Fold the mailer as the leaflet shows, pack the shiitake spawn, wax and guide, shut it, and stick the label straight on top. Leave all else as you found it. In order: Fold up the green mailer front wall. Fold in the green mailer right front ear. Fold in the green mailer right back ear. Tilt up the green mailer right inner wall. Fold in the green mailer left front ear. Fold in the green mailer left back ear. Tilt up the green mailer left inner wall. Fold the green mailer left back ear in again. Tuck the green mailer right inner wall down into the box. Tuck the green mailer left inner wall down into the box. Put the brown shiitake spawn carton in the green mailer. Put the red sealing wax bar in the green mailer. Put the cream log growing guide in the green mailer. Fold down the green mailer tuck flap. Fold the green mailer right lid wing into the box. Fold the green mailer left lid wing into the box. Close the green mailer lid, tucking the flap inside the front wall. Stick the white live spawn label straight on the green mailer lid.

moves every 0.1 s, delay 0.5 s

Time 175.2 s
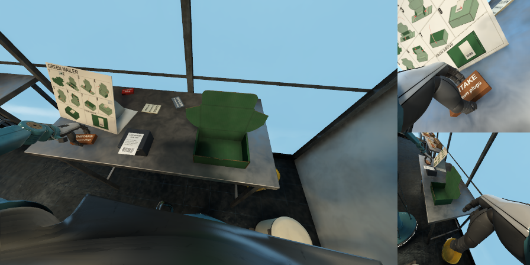C553 R634559290478596485444500583047t511502623i521596626m504532570e636542220 L349646349500600500502500400052t515488624i521421625m504420625e375559272 E511553

L500462500
L500464500
L500477500
hold
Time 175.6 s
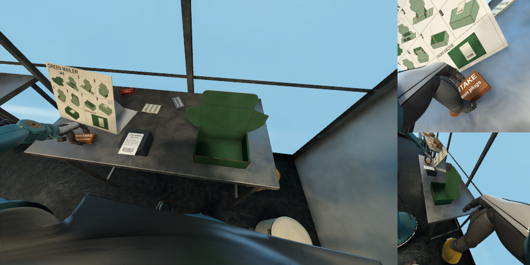C553 R634559290478596485444500583047t511502623i521596626m504532570e636542219 L349643349500600500502500400050t515486624i521421625m504421625e374557271 E511553

hold
L500500500
L505499499500502500500
L529497497500508500500
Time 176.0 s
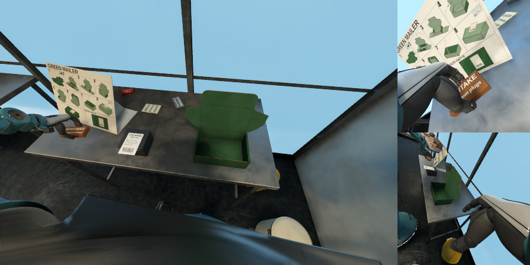C553 R634559290478596485444500583047t511502623i521596626m504532570e636542219 L349628349500600500502500400050t515486624i521422625m504421625e371546267 E511553

L554494496500514500500
L567493495500517500500
L568492495500518500500
L568493494500518500500
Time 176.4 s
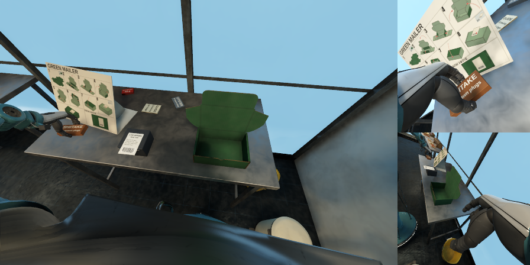C553 R634559290478596485444500583047t511502623i521596626m504532570e636542219 L349626349500600500502500400050t515486624i521422625m504421625e370545266 E511553

L568493494500518499500
L568493494500518499500
L569492495500518499500
L569493495500518499500
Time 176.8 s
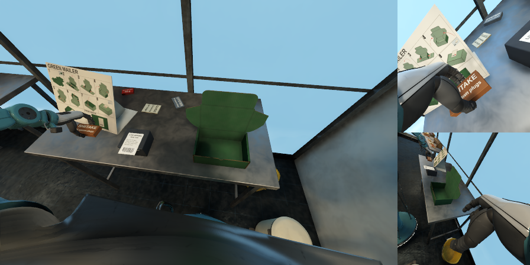C553 R634559290478596485444500583047t511502623i521596626m504532570e636542219 L372624347500600500481500402050t515486624i521422625m504421625e369539263 E511553

L568493495500518500500
L567493494500518500500
L567493494499518499500e513526524
L568493495499518499500e517527528
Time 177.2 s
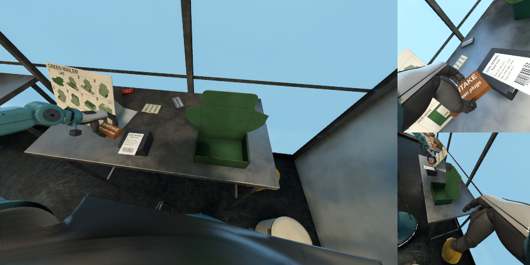C553 R634559290478596485444500583047t511502623i521596626m504532570e636542219 L401621345500600500456500410050t515486624i521422625m504421625e369539263 E511553

L568493495500518500500t500486499i500509499e522528532
L568494494500518500500
L567496494500518499500
L567499493500518499500
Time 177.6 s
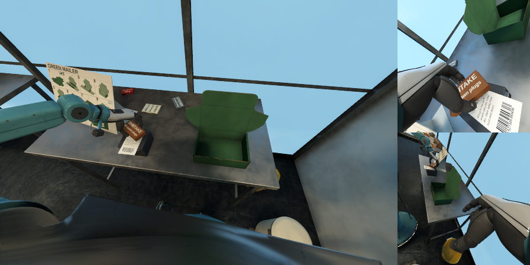C553 R634559290478596485444500583047t511502623i521596626m504532570e636542219 L431618343500600500433500425050t515486624i521422625m504421625e372547269 E511553

L567503492500518500500
L568505491500518500500
L567505491501517499500
L567506490501517499500
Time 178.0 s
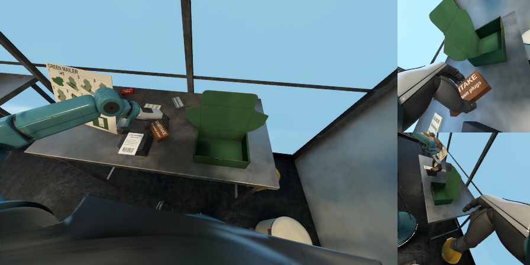C553 R634559290478597485444500583047t511502623i521596626m504532570e636542219 L461615340500600500416500446050t515486624i521422625m504421625e381560283 E511553

L567506490500518499500e558507524
L567506491500518500500
L565507492500517500500
L557512492500515499500
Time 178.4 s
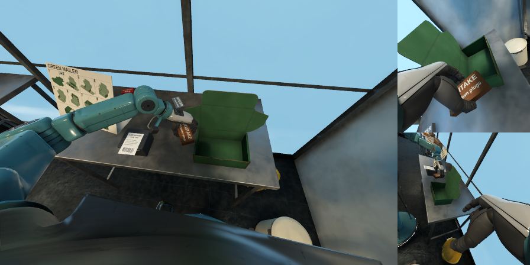C553 R634559290478597485444500583047t511502623i521596626m504532570e636542219 L490617337500600500404500471050t515486625i521422625m504421625e400571298 E511553

L545519493501512499500
L527529496501507499500
L511537498
L502540500
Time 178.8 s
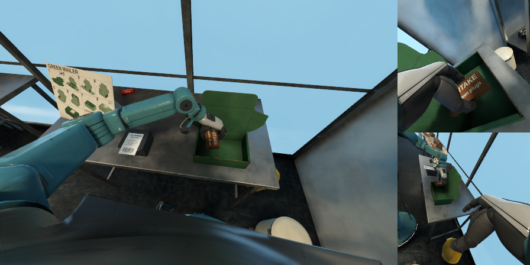C553 R634559290478596485444500583047t511502623i521596626m504532570e636542219 L519620333500600500400500497050t515486625i521422625m504421625e425575308 E511553

L500537500
L500528500
L500519500
L500510500500500500500
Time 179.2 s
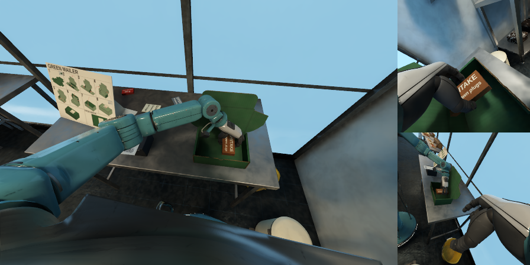C553 R634559290478596485444500583047t511502623i521596626m504532570e636542219 L535630331500600500401500512050t515486625i521422625m504421625e446577309 E511553

hold
hold
hold
Lt501493500i500504500m500502500
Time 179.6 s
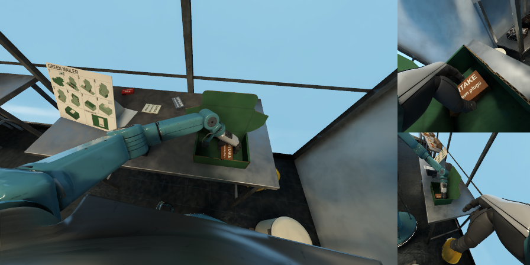C553 R634559290478596485444500583047t511502623i521596626m504532570e636542219 L536644331501600500401501512050t515486625i522422625m504421625e449583304 E511553

L499502500500500500500t501500500i500501500m500501500
Lt500501500i500499500m500499500
Lt500502500i500498500m500498500
Lt500502500i500498500m500497500
Lt500503500i500497500m500497500
Lt500508500i500491500m500492500
Lt500509500i500490500
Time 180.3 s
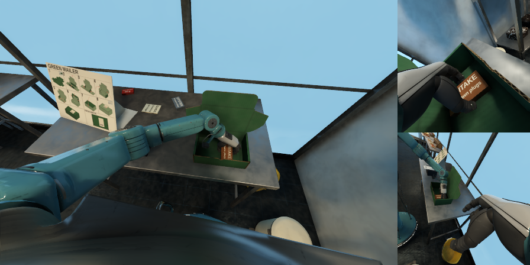C553 R634559290478596485444500583047t511502623i521596626m504532570e636542219 L536645331500600500401500512051t515488625i522421626m504421625e450584304 E511553

Lt500509500i499494500m500494500
Lt501506499i499499500m500496500
L499493500i500501500m500496500
L499478500t501499500m500499500
L499461500t500490501i500505500m500504500e489485513
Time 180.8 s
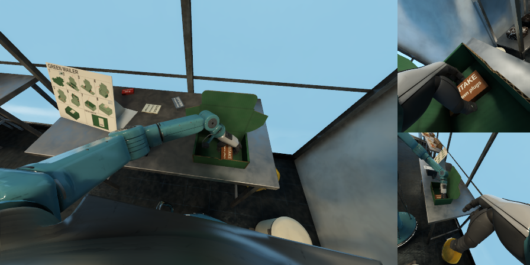C553 R634559290478596485444500583047t511502623i521596626m504532570e636542219 L536645331500600500401500512062t515491625i522414626m504415625e450584304 E511553

L498449500t500482500i500510500m500508500e488479515
L488451499500498500500t500497500i500501500m500501500
L473462499500494500500t500505500i500496500m500498500
L456477498499490500500
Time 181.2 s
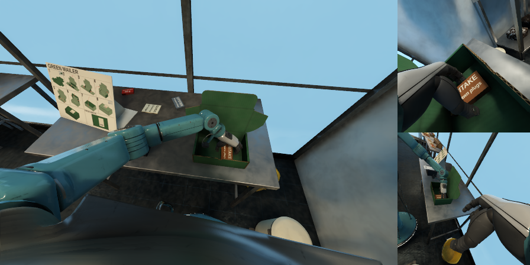C553 R634559290478596485444500583047t511502623i521596626m504532570e636542219 L536643331500600500401500512073t515498624i521411626m504410625e450584304 E511553

L443488498499487500500
L436495497499485500500
L434496496499485500500
L434496496499485501500
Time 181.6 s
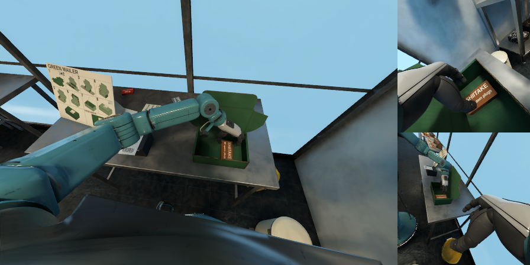C553 R634559290478596485444500583047t511502623i521596626m504532570e636542219 L532623331501600501400501510058t515488625i521416626m504414625e443577309 E511553

L435497497500485501500
L435497497500485500500
L435496497499486500500e448471465
L435496497499486501500
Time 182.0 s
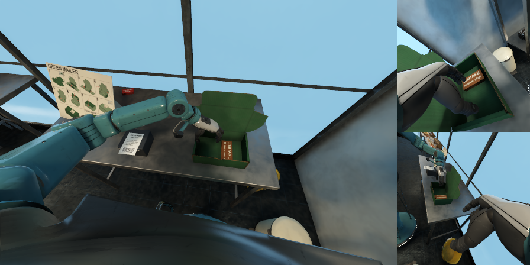C553 R634559290478596485444500583047t511502623i521596626m504532570e636542219 L507618329501600500401501489067t515494625i521412626m504412625e419575306 E511553

L435497497500485501500
L434497497500485501500
L434496497499485500500
L434496497499485500500
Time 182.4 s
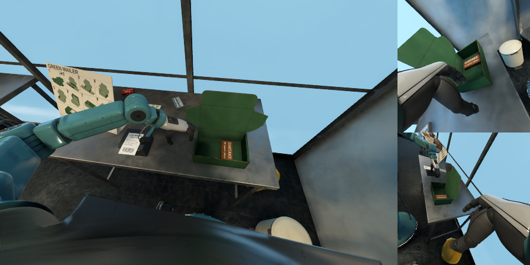C553 R634559290478596485444500583047t511502623i521596626m504532570e636542219 L479616328501600501405501467067t515494625i521412626m504412625e393570292 E511553

L434496498500485501500
L435496498500485501500
L435496497500485500500
L449497498500488500500
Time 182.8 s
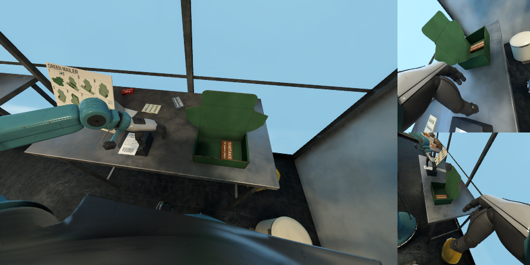C553 R634559290478596485444500583047t511502623i521596626m504532570e636542219 L450615326500600500415500447067t515494625i521412626m504412625e375553275 E511553

L475499499
L494500500
hold
hold
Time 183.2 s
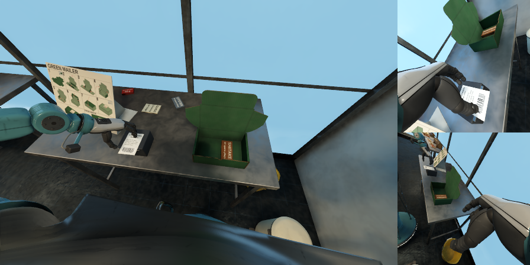C553 R634559290478596485444500583047t511502623i521596626m504532570e636542219 L422613325501600500429500430067t515494625i521412626m504412625e368532259 E511553

hold
Rt501497501i499503500m500502501
Rt503492501i497507499m501505502
Rt504488500i496508498m502508503
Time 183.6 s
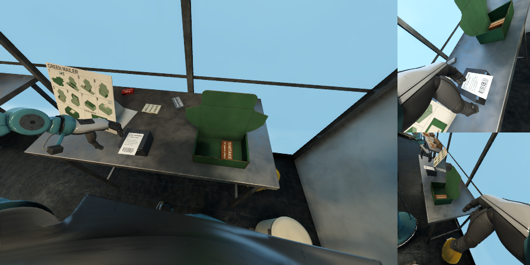C553 R634559290478596485444500583047t511502623i521596626m504532570e636542219 L412612325501600500435501424067t515494625i521412626m504412625e368525254 E511553

Rt503489499i496506498m502508505
Rm501506503
hold
hold
hold
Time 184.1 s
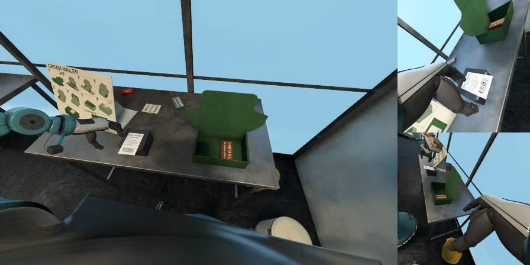C553 R634559290478596485444500583057t513496624i519601625m504536571e636542219 L412612325500600500435500424067t515494625i521412626m504412625e368525254 E511553

hold
B502502503
B505506511
B509511520
B514516528
B518521536
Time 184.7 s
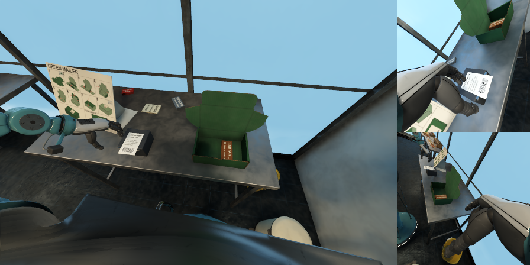C553 R634559290478596485444500583072t515488623i516605624m506543574e636542219 L412612325500600500435500424067t515494625i521412626m504412625e368525254 E511553

B521525544
B523529551
B526533558
B529536563
